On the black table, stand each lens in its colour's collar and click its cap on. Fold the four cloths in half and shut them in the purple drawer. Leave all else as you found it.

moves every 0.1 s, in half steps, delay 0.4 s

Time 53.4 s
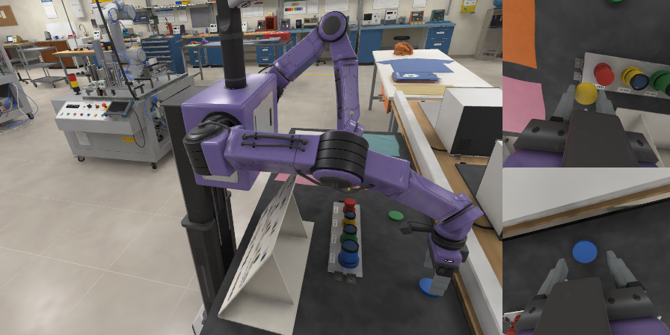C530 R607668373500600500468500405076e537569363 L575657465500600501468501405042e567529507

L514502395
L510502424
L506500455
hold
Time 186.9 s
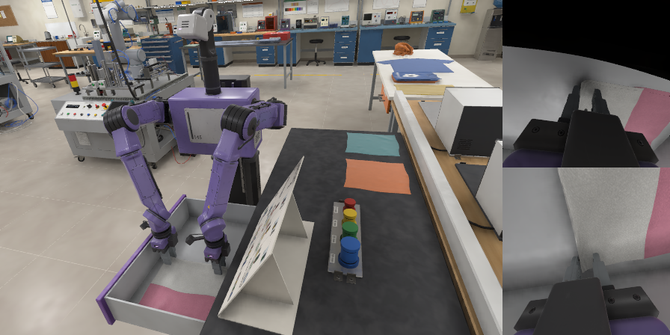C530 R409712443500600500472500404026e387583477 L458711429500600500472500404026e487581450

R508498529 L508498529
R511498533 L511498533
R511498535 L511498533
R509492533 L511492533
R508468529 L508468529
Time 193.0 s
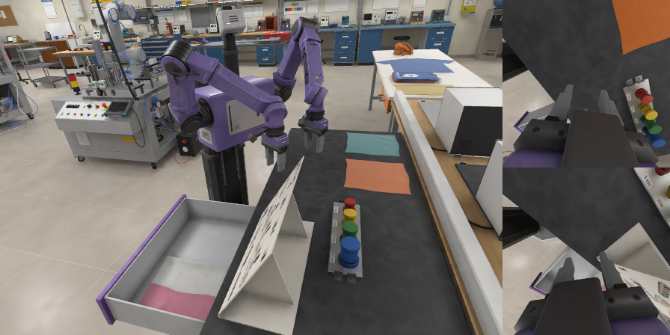C530 R517638481500600500563500422050e443539483 L556638513500600500563500422050e554534579

B500500569
B500500563
B500500557
L500500498 B500500552
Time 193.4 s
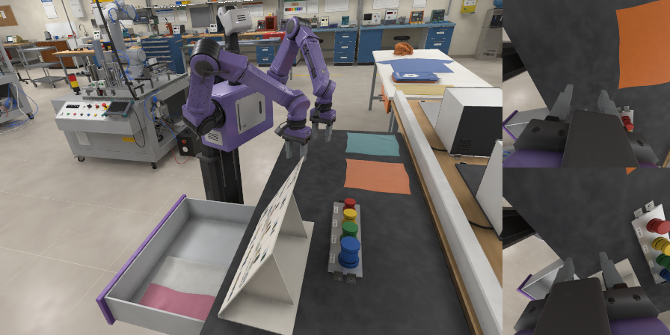C530 R537638494500600500579500439050e464539480 L568638535500600500579500439050e551534599

R498500498 B500500546
L500500498 B500500539
B500500531
B500500524
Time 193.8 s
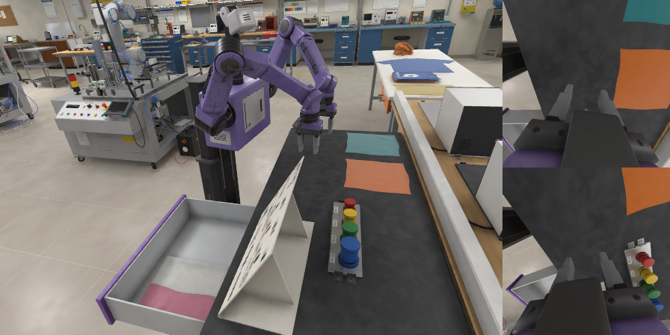C530 R550638508500600500589500454050e482539480 L573638553500600500589500454050e545534613

B500500517
R498498498 L500500498 B500500510
L500500498 B503500504
B515500500
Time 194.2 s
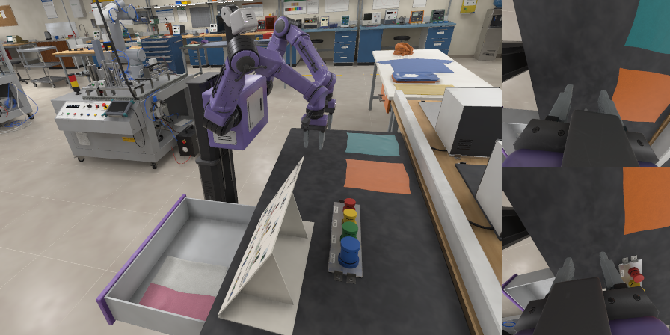C530 R556638517500600500593500464050e492539483 L575638564500600500593500463050e540534622

B531500499
R508504497 B546500499
B552500500
B550500500
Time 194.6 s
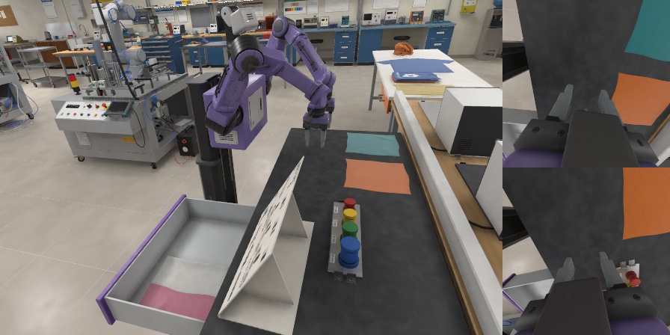C530 R558638519500600500594500466050e496539483 L575638566500600500594500466050e538535624

B540500500
B524500500
hold
hold
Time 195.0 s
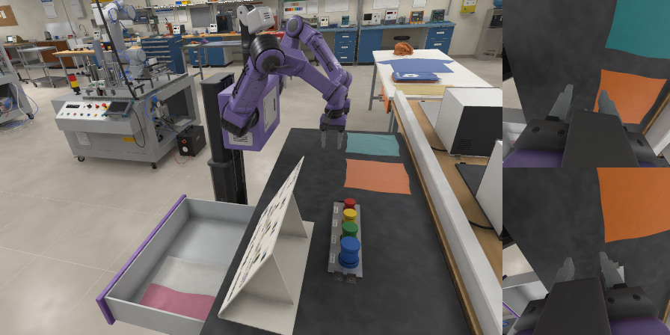C530 R576638512500600500594500466050e511539478 L594638560500600500594500466050e553534618

hold
hold
hold
R525522488 L523522489
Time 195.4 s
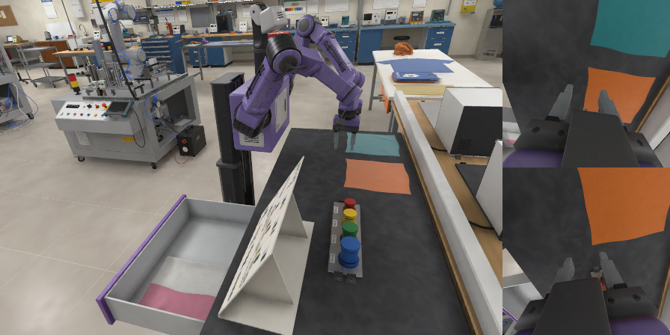C530 R584638509500600500594500466050e522539474 L602638557499600500594501466050e564535615

R544538480500498500500 L540538480500498500500
R562556469 L557556472
R574564465 L568564466500498500500
R578568463500498500500 L572568464500498500500
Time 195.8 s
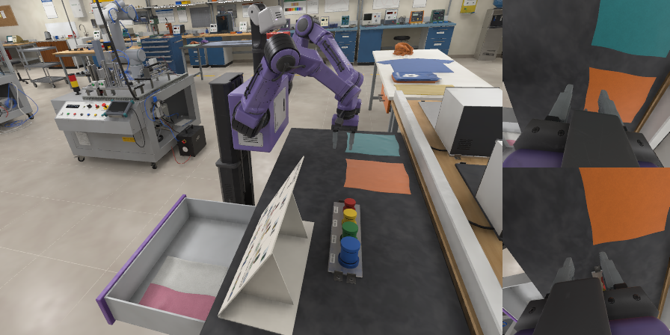C530 R584638509500600500594500466050e521539474 L601638557500600500594500466050e564535615

R576568463500498500500 L570566466e562556451
R574566465 L568566466500498498500e562560455
R572566464500498498500 L568566466500496498500
R574566463500496498500 L570568466
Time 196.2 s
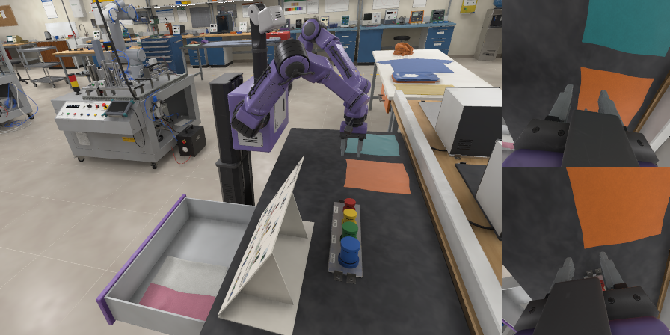C530 R593646505500600500594501467050e529543474 L609646553499600500594501467050e570539608

R576568463 L572568466
R576568463 L570566466
R572566466500498500500 L566566469498498498500
R553562474 L549562477
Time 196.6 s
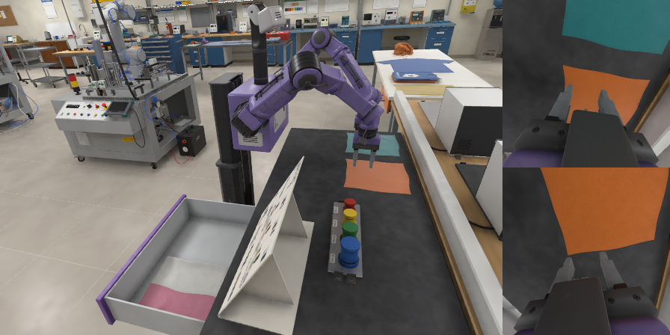C530 R604656500499600500595501468050e539552473 L620656548499600501595501468050e580547601

R530560486 L530560486
R513556494 L513556492
R504552497 L504554497
R500542500 L500542500
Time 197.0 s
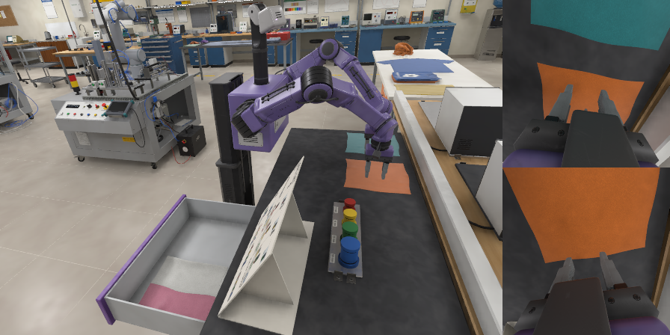C530 R615666494499600500595501469050e548563473 L630666543499600501595501469050e587558594

R500530500 L500530500
R500520500 L500520500
R500514500 L500514500
R498510500
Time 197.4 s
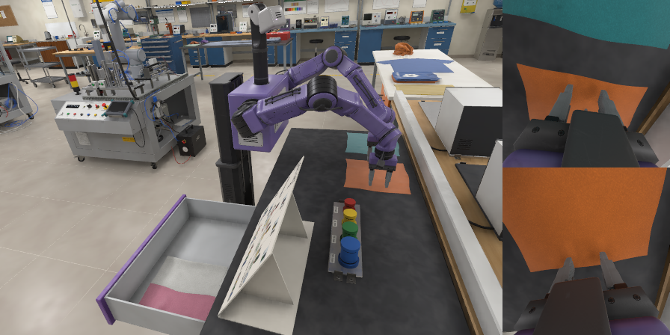C530 R618675493499600500595501470050e552570474 L633675541500600500595500469050e591566591

hold
hold
R498510500500500502496 L498508500500500502496
hold
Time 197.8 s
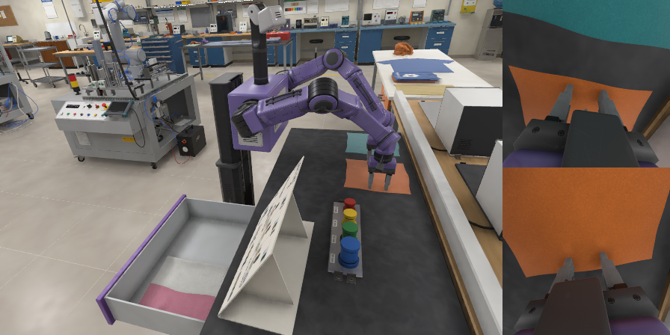C530 R618677493500600500595500470050e553572474 L633677541500600500595500469050e591568589

L498508500500500500496
Le505506503
R498510500500500500495 L500508500500500500495
hold
hold
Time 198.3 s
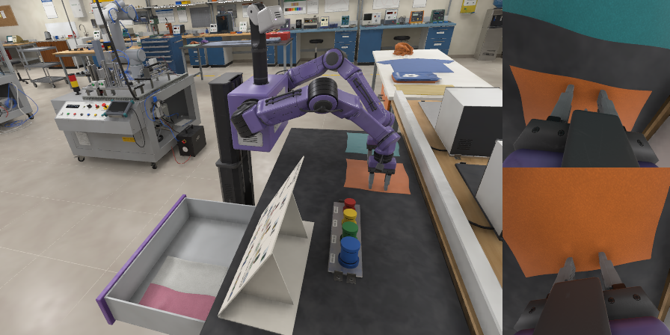C530 R618677493500600500595500470047e553573474 L633677541500600500595500469047e591568589

R500510500502500502496 L502508500500500500496
hold
hold
hold
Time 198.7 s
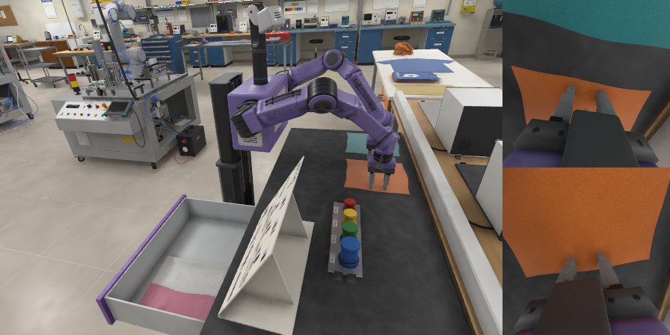C530 R618677493500600499595500470042e553573474 L632677541500600500595500469042e592568590

R502510500500500500496 L502508500500500500496
hold
hold
hold
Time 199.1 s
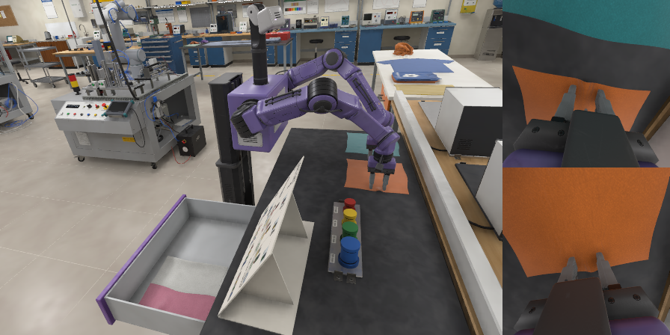C530 R617677493500600500595500470038e553573474 L632677541500600500595500469039e592568590

R502510500500500502496 L504508499500500502496
hold
hold
L502508500
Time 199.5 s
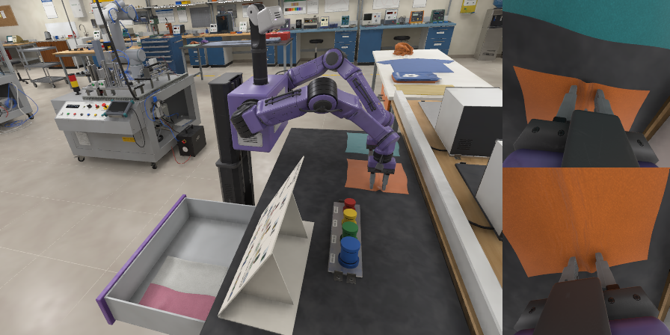C530 R617677493500600500595500470035e553573474 L632677541500600500595500469036e592568590

R500510500502500500496 L502508500500500500496
hold
R500510500502500500496 L500508500500500500496
hold
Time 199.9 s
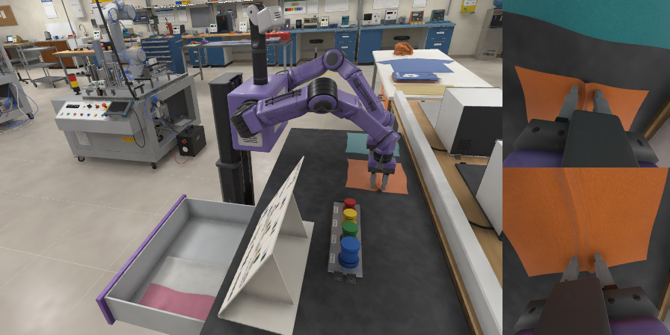C530 R618677493500600499595500470031e553573474 L633677541500600500595500469032e592569590

R500510500500500502495 L500508500500500500496
hold
L502508500
hold
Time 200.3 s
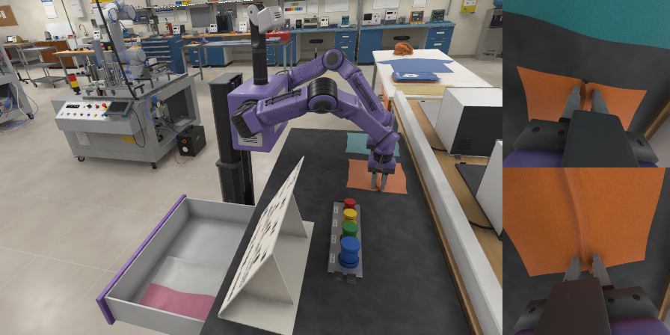C530 R618677493500600500595500470025e553573474 L633677541500600500595500470025e592568590

R500510500502500502496 L502508500500500502496
hold
hold
hold
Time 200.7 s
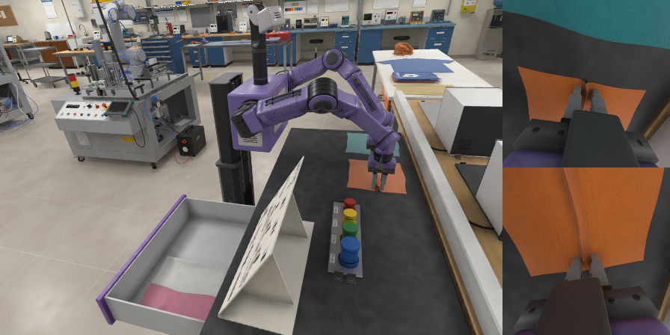C530 R618677493500600500595500470021e553573474 L633677541500600500595500470021e592568590

R500510500500500500495 L502508500500500500496
hold
R498510500500500500493 L500508500500500500493
R498510500500500502493 L500508500500500500493
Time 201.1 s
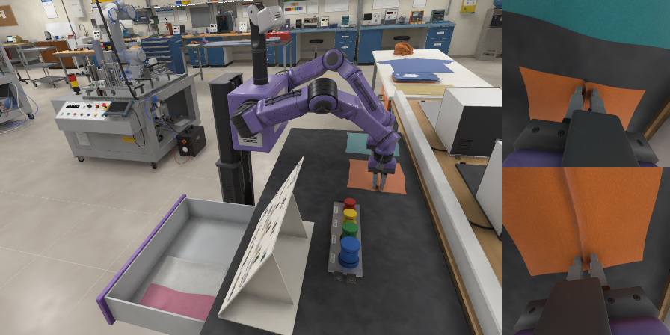C530 R618677493500600500595500470018e553573474 L633677541500600500595500470018e592568590

L500508500500500502495
hold
hold
hold
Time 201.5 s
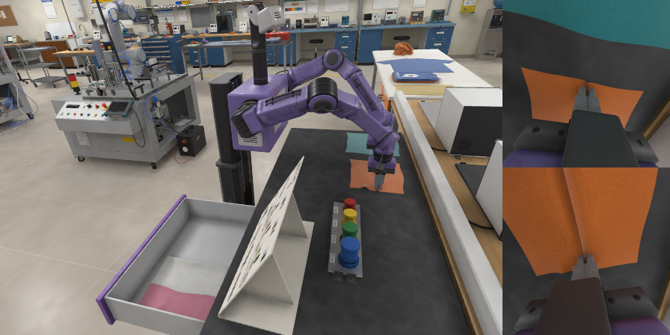C530 R618677493501600500595499470004e553573474 L633677541500600500595500470005e592568590

hold
hold
hold
hold
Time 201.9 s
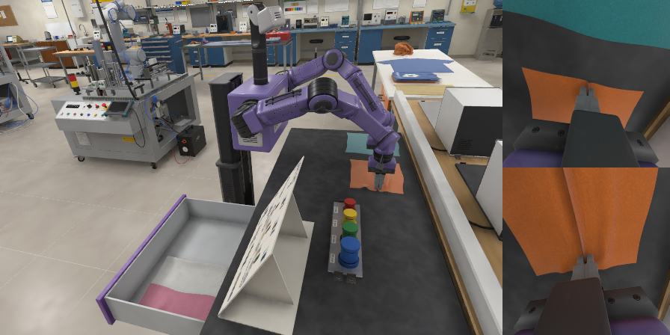C530 R618677493500600500595500470005e553573474 L633677541500600500595500470002e592568590

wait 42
R498500500 L500498500
R498488500 L500488500
R498478500 L500476500
R500466500502502500495e488484489 L500466500
R500454500e486478490 L498452502
R500444500e482472490 L500444500
R500438500e481468495 L500436500
R500434498e479466495 L500434500500500500500
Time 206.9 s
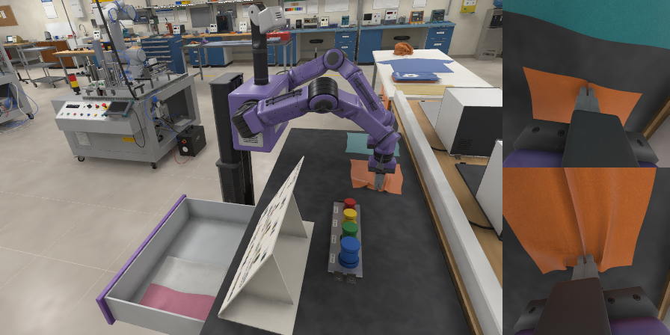C530 R618677493499600500595500470003e553572474 L633677541499600500595501470002e591568590

R500432500e479468497 L500432500
R498430500e479468497 L498432500
R498430500 L500432502
R500432500 L500432500
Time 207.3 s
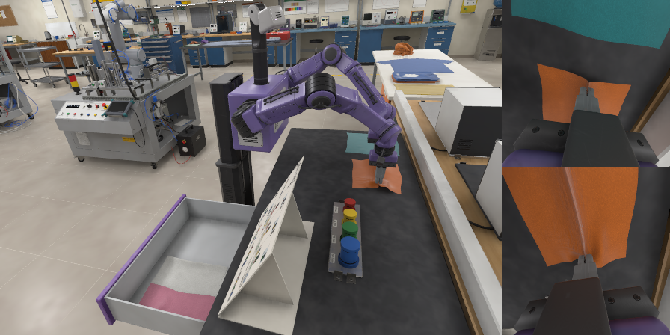C530 R618669493500600501595500469002e550568473 L633669541500600500595500470002e590563592

R500432500 L500432500
R496434501 L496434503
R479446509 L481446511e479466525
R459462522 L461462522
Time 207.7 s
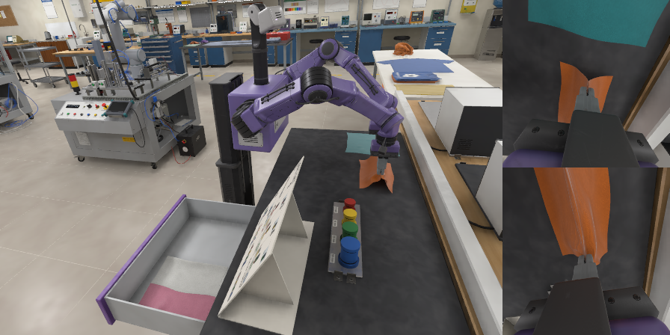C530 R618658493500600501595500469002e547563472 L633658541500600500595500470002e587558595

R442474530 L446474530500502500500
R434480535498502500500 L436480535
R432482536 L434482535
R430484536 L432484536
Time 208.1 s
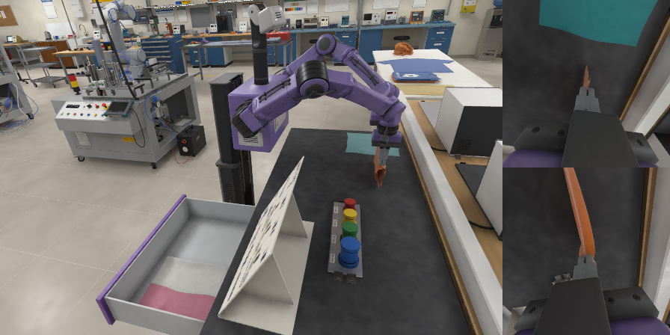C530 R617648493500600501595500469002e544558472 L632648541500600500595500470002e584553597

R430484534500502502500 L434484535e463462538
R430484536e459468498 L434484535500502502500e463466539
R430484536 L434484535e461468540
R430484536 L432484536e459468538
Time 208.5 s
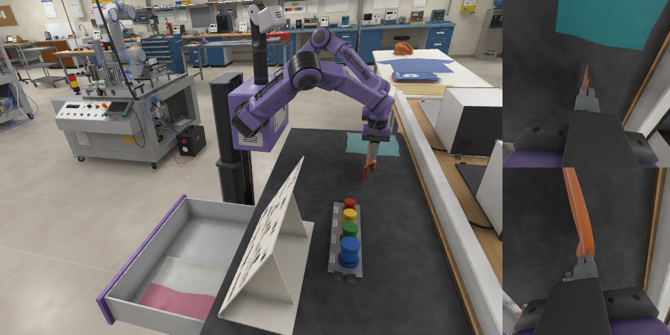C530 R608645498500600500595500469002e538551473 L624645546500600500595500469002e579546602

R430484536500502500500 L432484536e457470538
R430482536 L432484536502502500500e455472539
R430484536 L432484536e455474539
R434484533 L436484533e455476537
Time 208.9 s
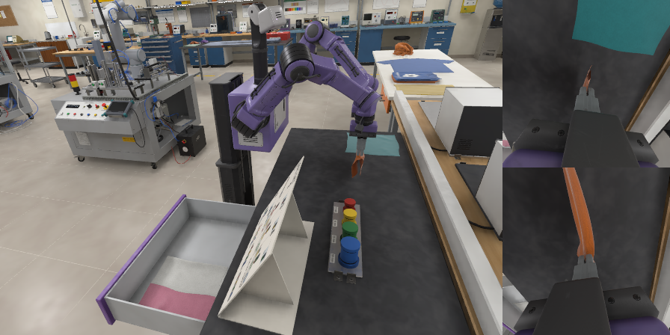C530 R598642504500600500595500468002e532546473 L614642551500600500595500468002e573540608

R451490525 L453488525e467482527
R470494514 L472494516500502502500e480490515
L489498508e493496507
hold
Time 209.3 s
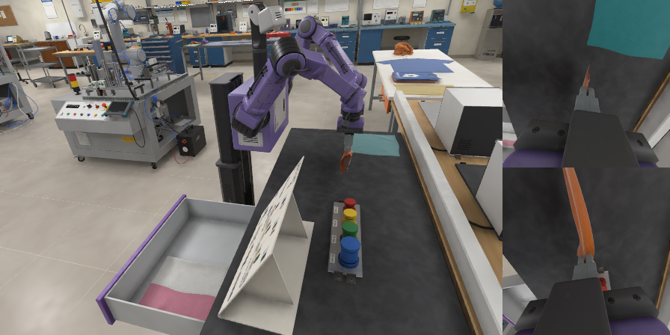C530 R587640509500600500595500467002e525541474 L604640557500600500595500468002e566536614

hold
L500500500
hold
hold
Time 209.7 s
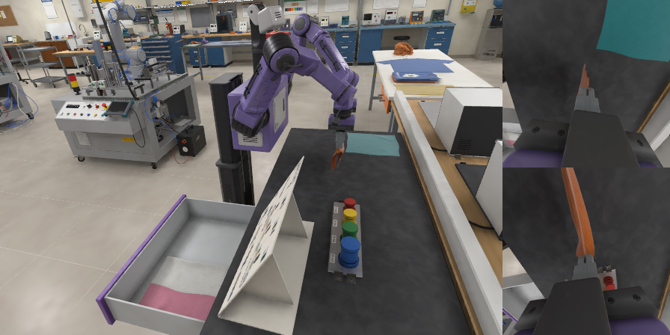C530 R581638512500600500595500467002e521539475 L598638560500600500594500467002e562533617

hold
hold
hold
hold
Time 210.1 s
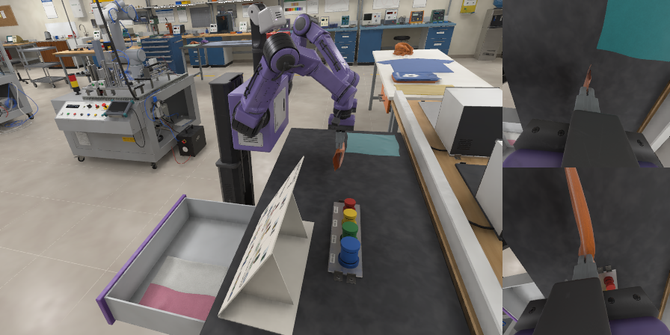C530 R581638512500600500595500467002e521538475 L598638560499600500594500467002e562533617

hold
hold
hold
hold
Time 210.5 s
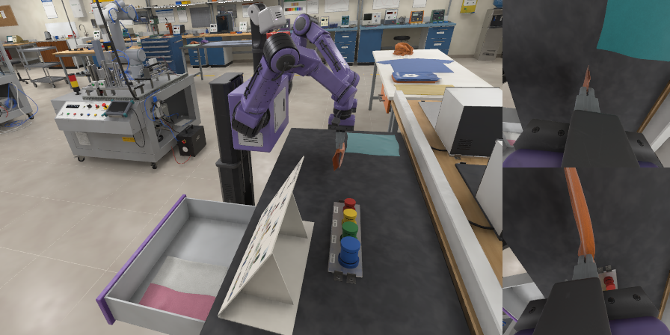C530 R581638512500600500595500467002e521538475 L598638560499600500594501467002e562533617

hold
hold
hold
hold
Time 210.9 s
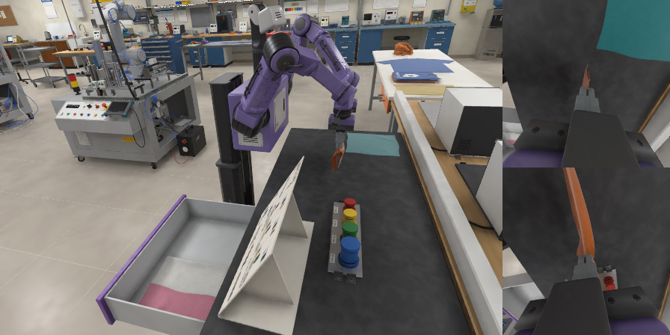C530 R581638512500600500595500467002e521538475 L598638560499600500594501467002e562533617

hold
hold
hold
hold
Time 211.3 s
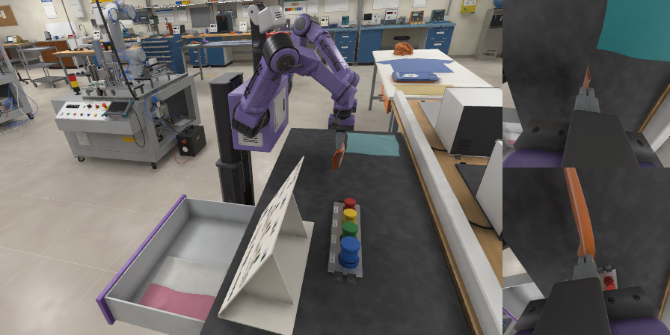C530 R581638512500600500595500467002e521538475 L598638560499600500594500467002e562533617

hold
hold
hold
hold
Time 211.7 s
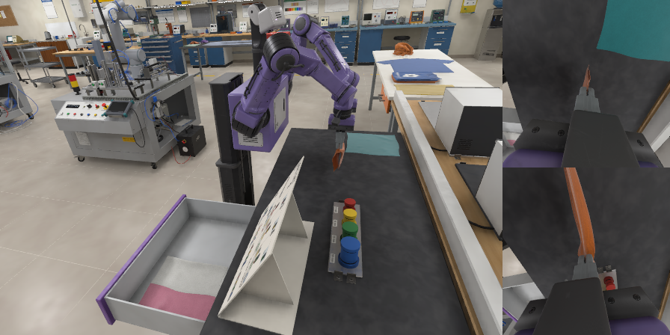C530 R581638512500600500595500467002e521538475 L598638560499600500594500467002e562533617

B498500500
B489500500
B474500500
B459500500
B449500501
B448500501
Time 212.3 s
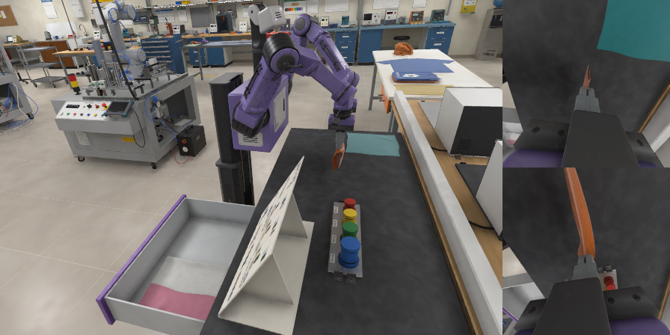C530 R581639512500600500595500467002e521538475 L597638560499600500594501467002e562533617

R498498500 B455500501
B470500500
hold
B498500496
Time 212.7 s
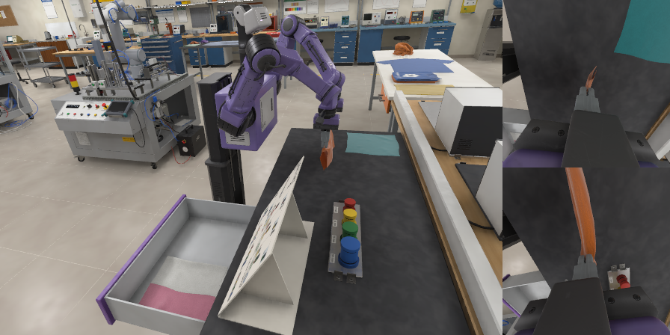C530 R564638518500600500595500467002e507539479 L581638566499600500594500467002e548534622

B501500490
B501500481
B501500473
R494498499500502500500 B500500466
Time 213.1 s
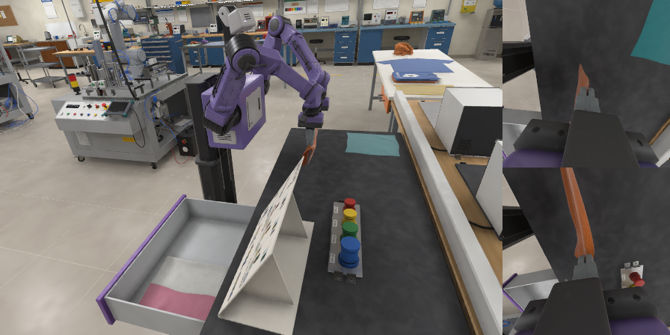C530 R554638522501600500595500467002e494538484 L570638570500600500594500467002e535533627

L500500498 B499500459
B500500453
R500500498 L500500498 B500500447
B500500441
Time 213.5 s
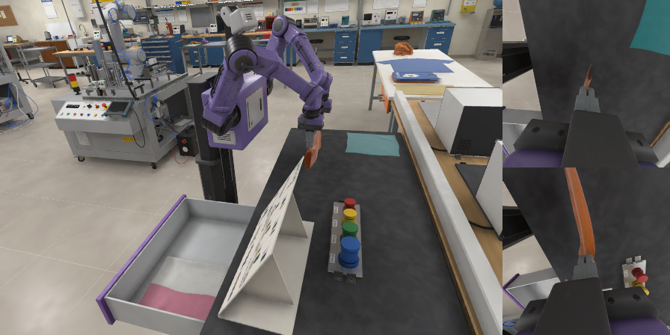C530 R552638517500600500593500462002e491539483 L571638564500600500592500462002e538533623

B500500435
B500500430
B500500426
B500500422
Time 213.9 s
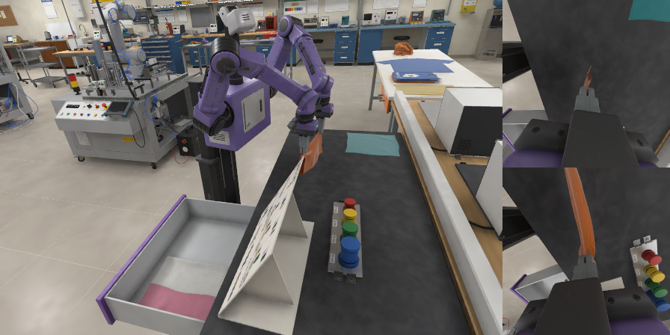C530 R543638506500600500586501449002e479539481 L569638549499600500586501449002e544533614

B500500419
R498500498 B500500416
B500500413
B500500411
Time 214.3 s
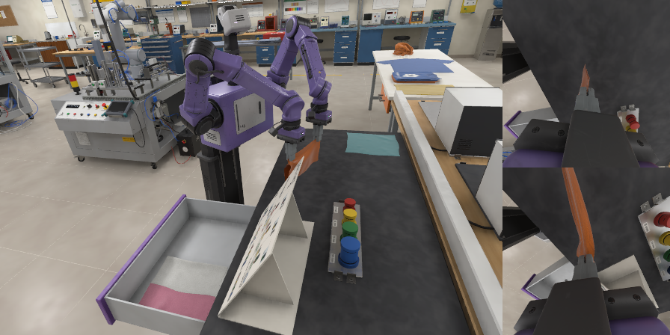C530 R528638492500600500574501433002e460539480 L562638529499600500574501433002e550533598

B500500411
L500500500 B500500411
B500500411
L500500500 B500500412
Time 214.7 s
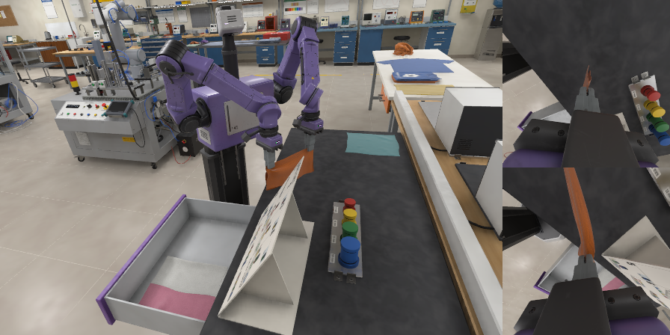C530 R506638480500600501555501417002e438539485 L548638508500600500556501417002e554533578

B500500414
B500500416
B500500419
B500500423
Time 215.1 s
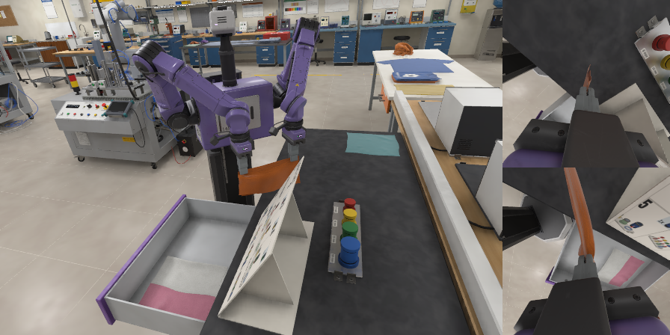C530 R481638473500600501533501405002e417539495 L529638490500600501533501406002e552534556

B500500427
B500500432
B500500437
B500500442
